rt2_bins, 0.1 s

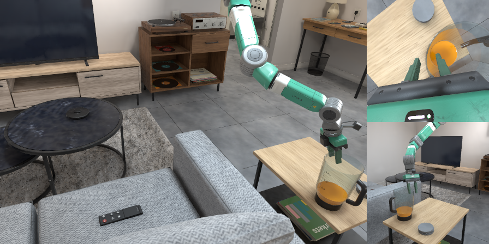R -171 584 704, -30 17 -94, 34 94 6, 40. Base. Camera 776 1142 1363, -37 -78 -50, -91 40 4

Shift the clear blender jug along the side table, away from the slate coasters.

0 127 128 126 128 128 128 163 128 128 128
